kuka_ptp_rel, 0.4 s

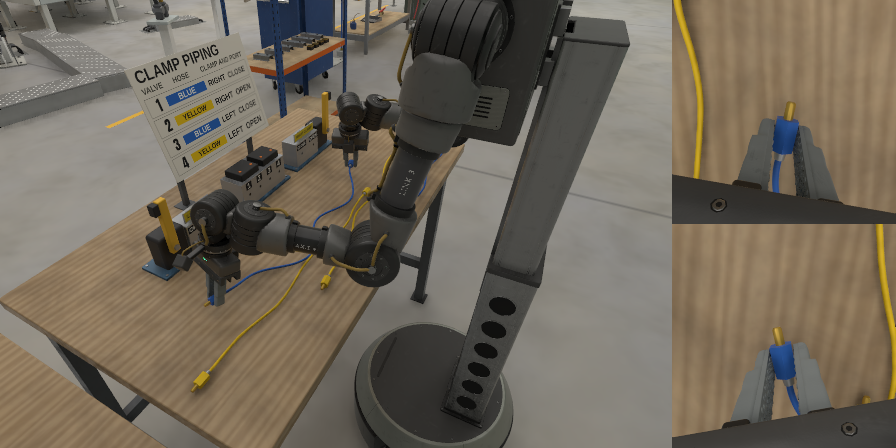R joints 8 6 -23 101 -13 -108 107, 436 -198 905, 6 -22 -97, -96 -29 1, 18. L joints 6 11 18 96 -10 -98 63, 449 463 905, 6 20 -98, 95 -31 0, 18. Torso joints 939. Base. Camera -57 881 1572, 36 -70 -61, -89 -45 0

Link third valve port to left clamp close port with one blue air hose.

R: PTP_REL {A1 3.31, A2 -2.34, A3 -2.21, A4 -3.22, A5 -4.51, A6 2.59, A7 -8.87}
R: GRIP(0.0)
L: PTP_REL {A1 1.83, A2 -2.52, A3 -1.93, A4 0.21, A5 -5.18, A6 0.95, A7 -8.83}
L: GRIP(0.1)
